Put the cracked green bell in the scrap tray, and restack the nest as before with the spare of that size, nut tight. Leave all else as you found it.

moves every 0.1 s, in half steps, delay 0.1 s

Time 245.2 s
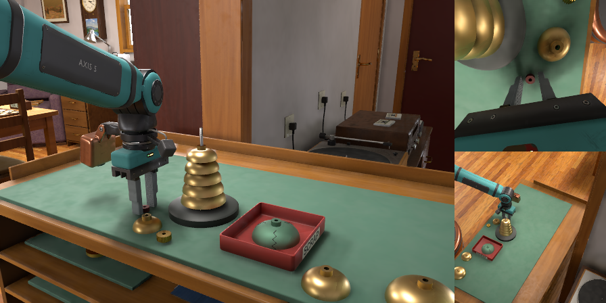C516 R458585428500600500450500414032

hold
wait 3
R498488499
R501474498
R504440498500496500500
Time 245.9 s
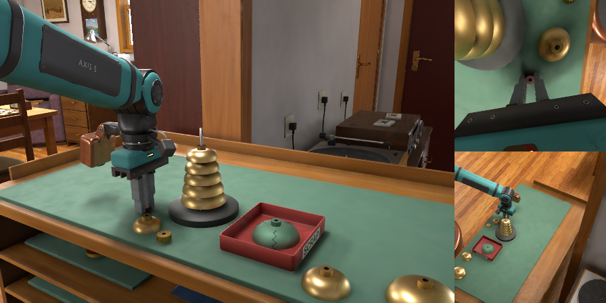C516 R458585428500600500450500414017

R513408497500490500500
R527382496500486500500
R542370496500482500500
R558368495500480500500
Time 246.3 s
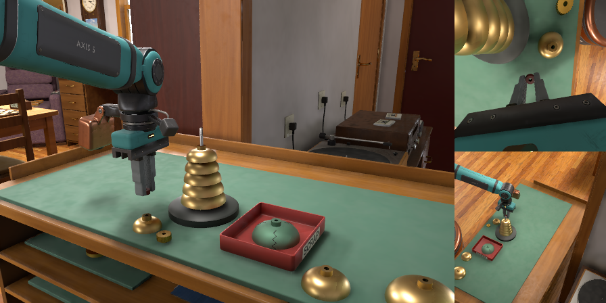C516 R461571427500600500454500411017

R572372494500480500500
R586380493500480500500
R594390492500480500500
R597406491498482499500
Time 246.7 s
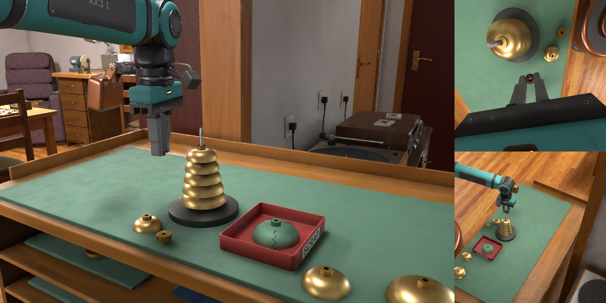C516 R472551427499600500464500407017

R592426492498484499500
R573454492498488499500
R551478495
R529492496
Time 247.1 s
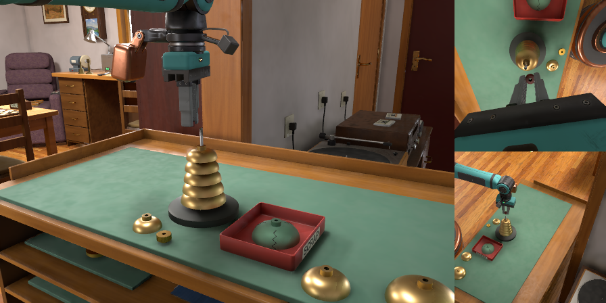C516 R485541426499600500472500404017

hold
hold
R501498498
R501498498
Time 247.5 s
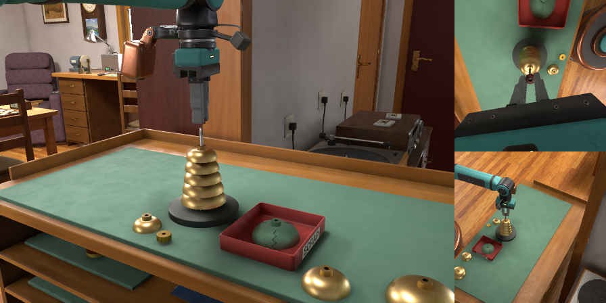C516 R488540426500600500473500404017

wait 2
R498514499
R498530499
R498546499
R498552499
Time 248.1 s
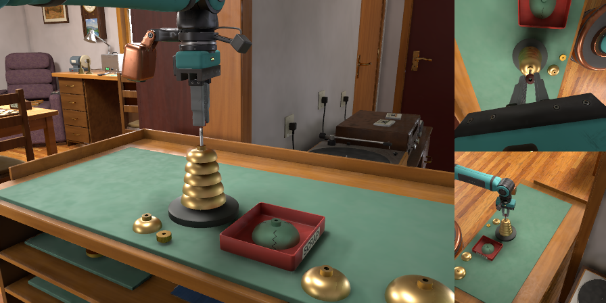C516 R488543426500600500473499404017

R498546499
R500536497
R500520497
hold
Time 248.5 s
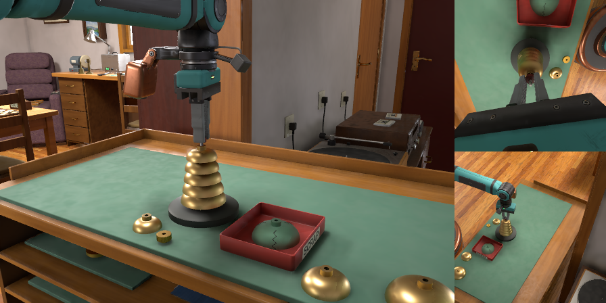C516 R488551426500600500473499404017

hold
hold
R498500499500498500516
hold
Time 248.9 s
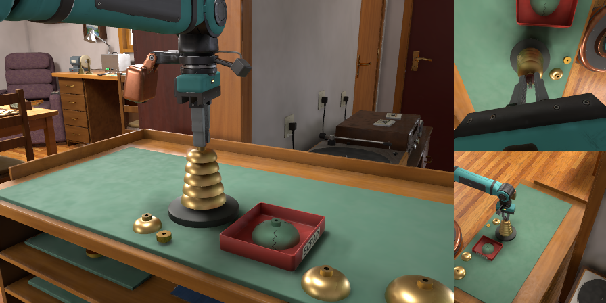C516 R488551426500600500473500404018

hold
hold
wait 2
R501462498
R498430496
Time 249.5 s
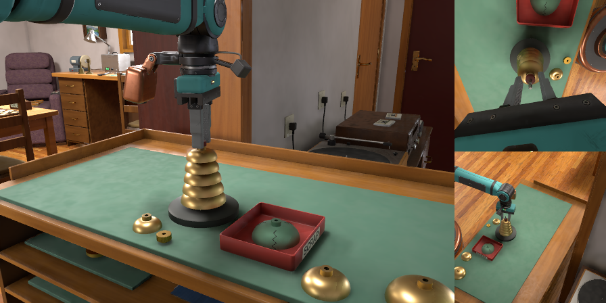C516 R488551426500600500474500403033

R483422486
R462442474
R436484458
R415524446
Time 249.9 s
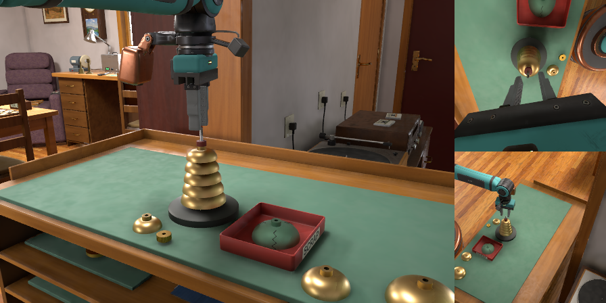C516 R485541424500600500474500403033

R407562440
R409586441
R421604449
R434616457
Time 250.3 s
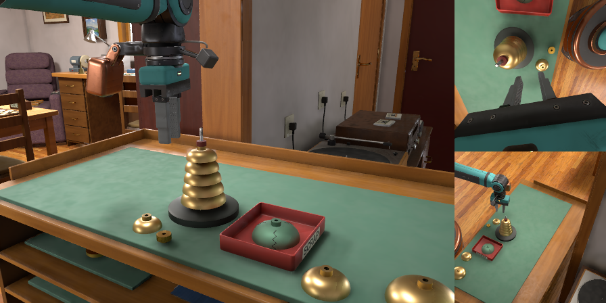C516 R471551415500600500474500403033

R453616469
R469604478
R482580488
R491556492
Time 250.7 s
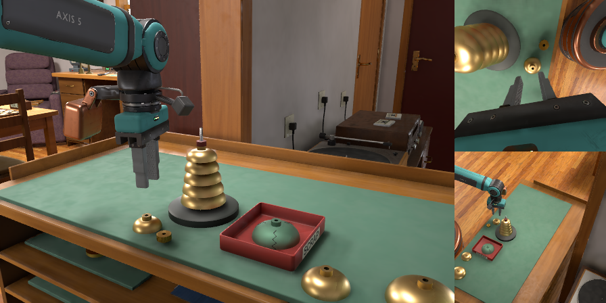C516 R464569411500600500474500403033

R495532496
R498516496
hold
hold
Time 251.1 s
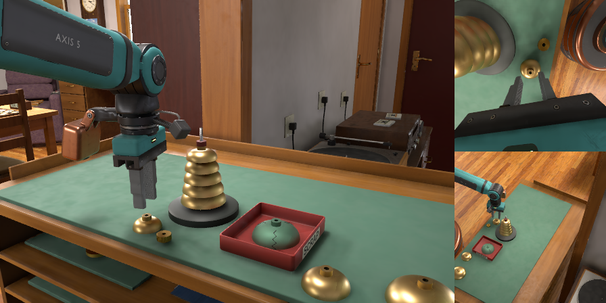C516 R463574410500600500474500403033

hold
R500512497
R500528497
R500538497
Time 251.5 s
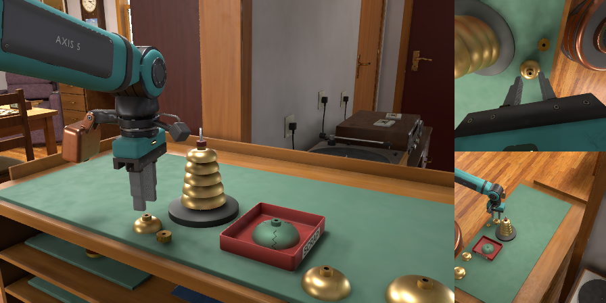C516 R463576410500600500474500403033

R500536500
R500526500
hold
hold
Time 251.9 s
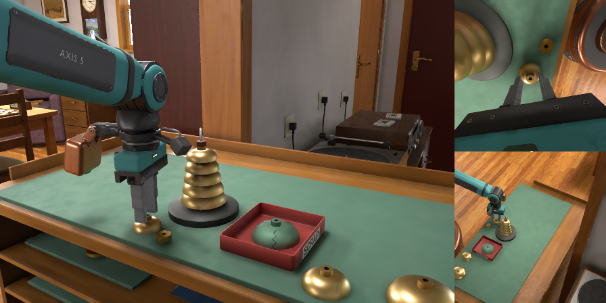C516 R463581410500600500474500403033

R500498497
hold
hold
R500498497500500500467
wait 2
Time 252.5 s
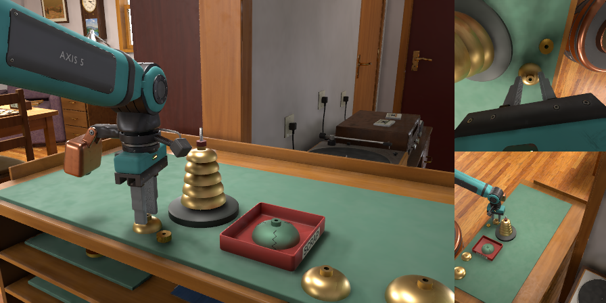C516 R463582410500600500474500403015

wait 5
R498488499
R498474499
R500442500
R504412501
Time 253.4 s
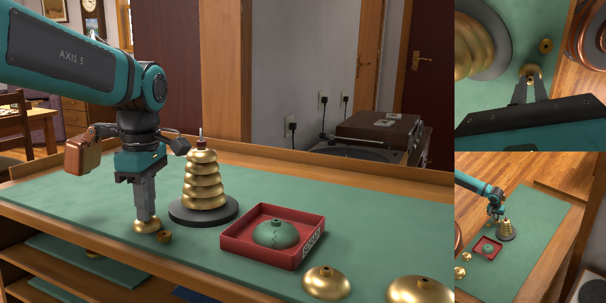C516 R463580410500600500474500403015

R509386502
R513372506
R521366512
R530366517
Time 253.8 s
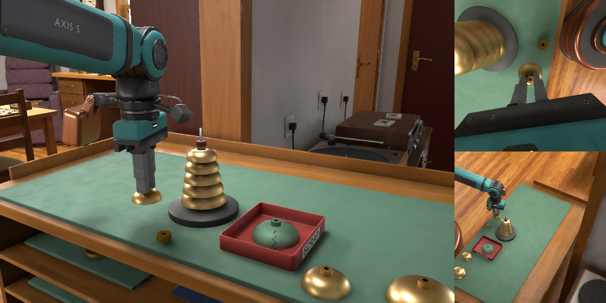C516 R464565411500600500474500403015

R544372525
R558380534
R573398544
R585418551
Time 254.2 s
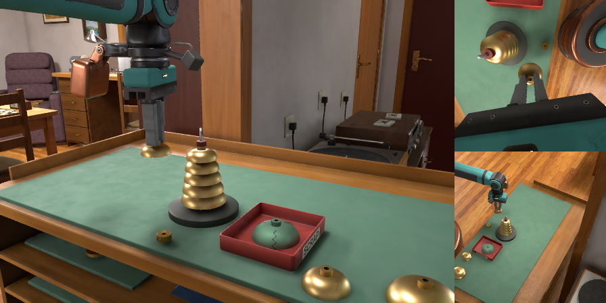C516 R471543415500600500474500403015

R586448552
R582474548
R561496536
R539508522
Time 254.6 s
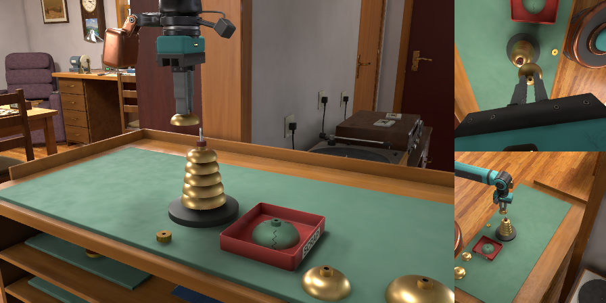C516 R484535424499600499474499403015

R520510511
hold
hold
hold
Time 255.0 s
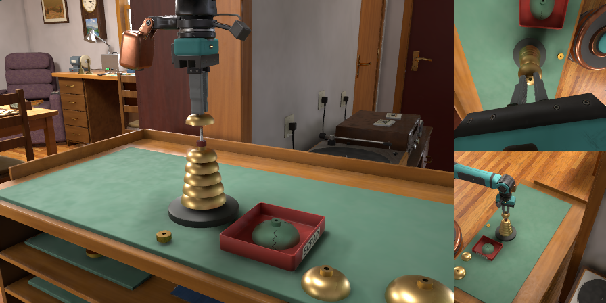C516 R488536426500600500474500403015

hold
hold
R500516497
R500534497
R498552499
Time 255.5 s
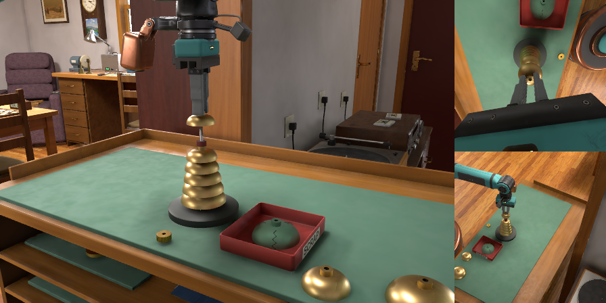C516 R488538426500600500474500403015

R498558499
R498550499
R500538497
R500522497
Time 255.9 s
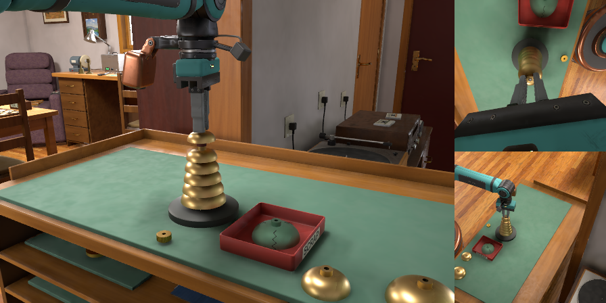C516 R488546426500600499474499403015

hold
hold
hold
R498502499500500500517
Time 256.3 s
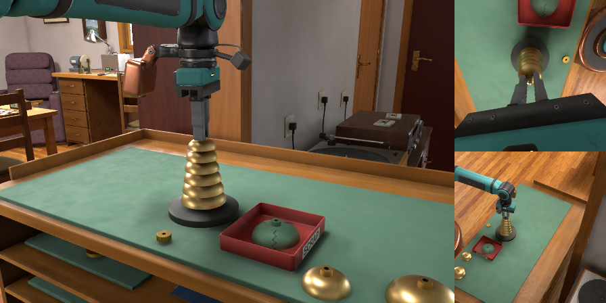C516 R488548426500600500474500403015

hold
hold
hold
R500496497
hold
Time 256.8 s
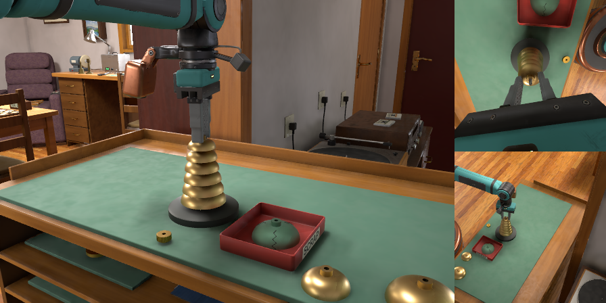C516 R488549426500600500474500403032

hold
R500472497500500500506
R498448496
R493432487500494500500
R484434472501486498500
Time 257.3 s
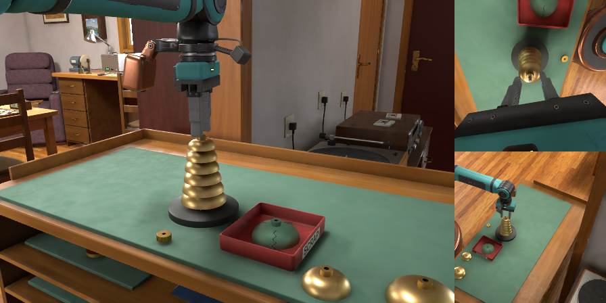C516 R488543426500600500475500403038

R470464445500478500500
R459500420500470500500
R452538407500464500500
R450568406500460500500
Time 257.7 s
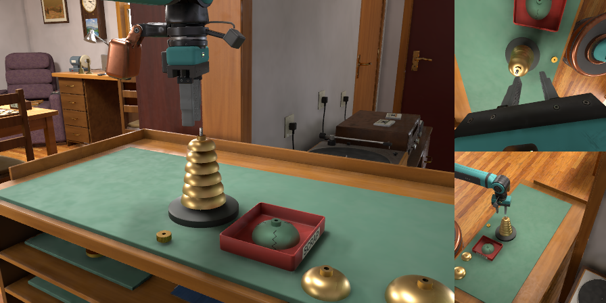C516 R482541416500600500489500401038

R454588414500456500500
R458602422500456500500
R465612433500456500500
R470616442500458500500
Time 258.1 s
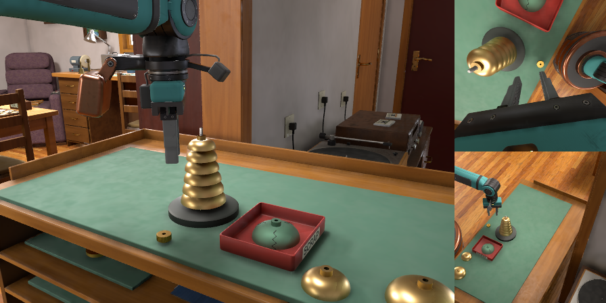C516 R476556403500600500513500401038

R478610457500464500500
R486598470499470502500
R491574482499478502500
R495550491500486500500
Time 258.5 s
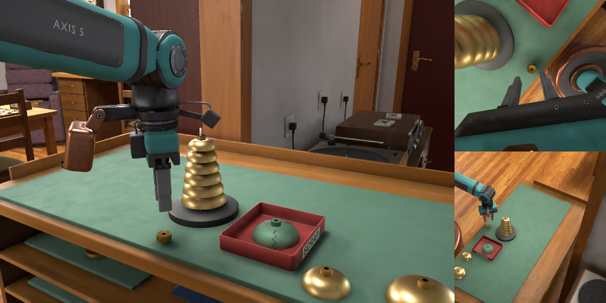C516 R473573398500600500530500405038

R498528496502492501500
hold
hold
R498500499
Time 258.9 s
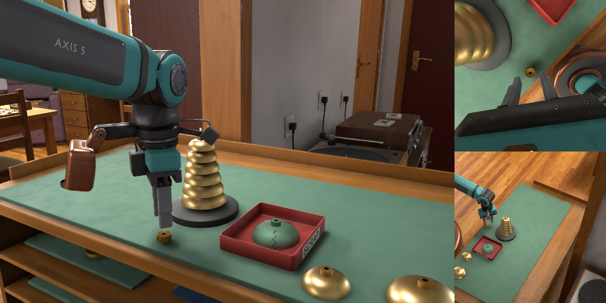C516 R473576397500600500534500406038

hold
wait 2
R500516497
R500534497
R500546497
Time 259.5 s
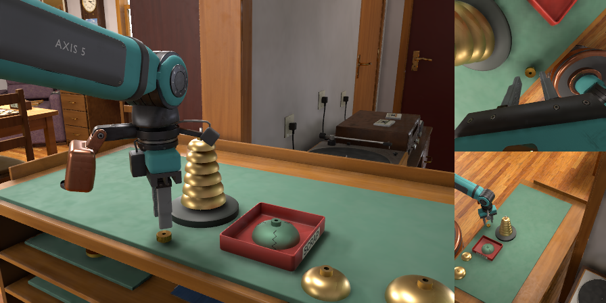C516 R472578397500600500534500406038

R498546499
R498530499
R498516499
hold
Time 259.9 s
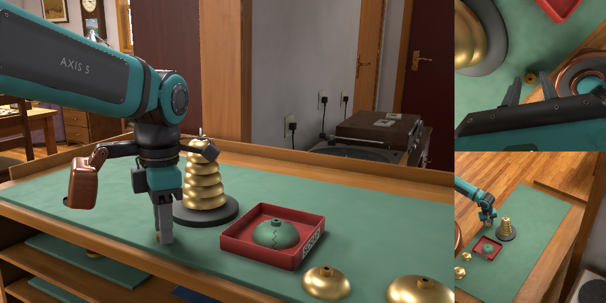C516 R472584397500600500534500406038

hold
hold
R501498498500500500462
hold
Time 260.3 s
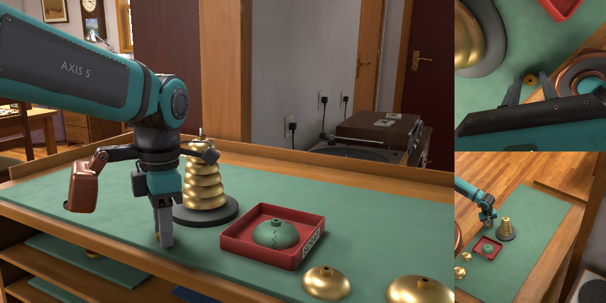C516 R472585397500600500534500406030

hold
R498498499
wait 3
R498488499
R500474500500498500500
R502438504500490500500
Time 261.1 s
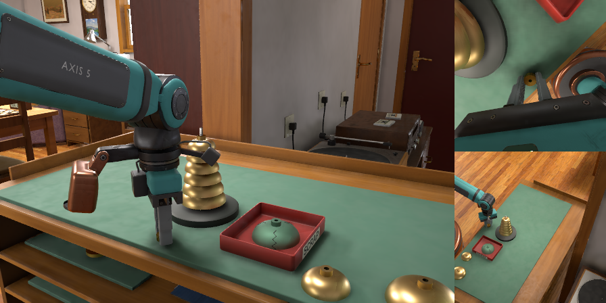C516 R472584397500600500534500406023

R507404511500480500500
R514376524500470500500
R521364538500462500500
R528362554500458500500
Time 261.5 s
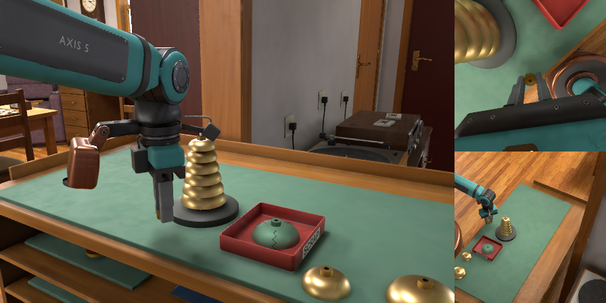C516 R474570400499600500544500410023

R535366567501456498500
R544376579500456497500
R549386589500456497500
R551406593500460500500
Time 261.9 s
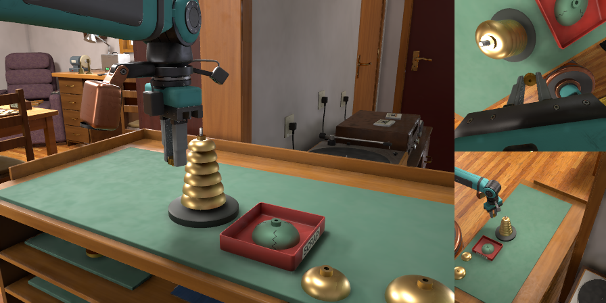C516 R479550410500600500564500423023

R548430590500466500500
R537462569500474500500
R525488546
R512502523501490498500
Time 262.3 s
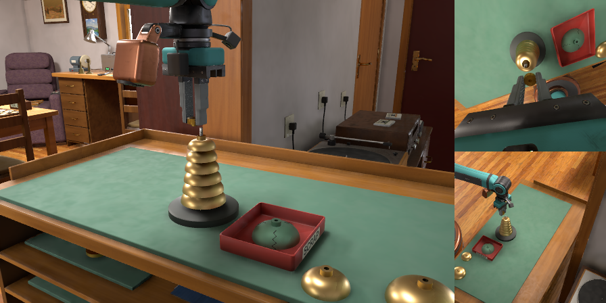C516 R487539423500600500577500436023

R507504511
hold
hold
hold
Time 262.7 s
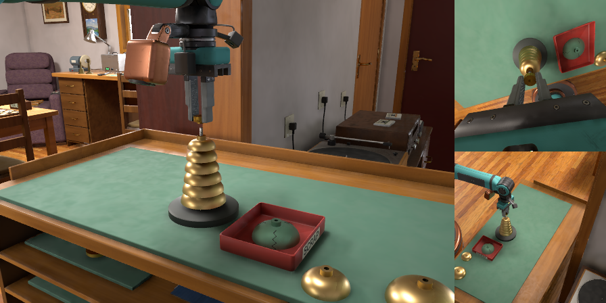C516 R488540426500600500579500438023

hold
R498504499
R498512499
R498518499
R498520499
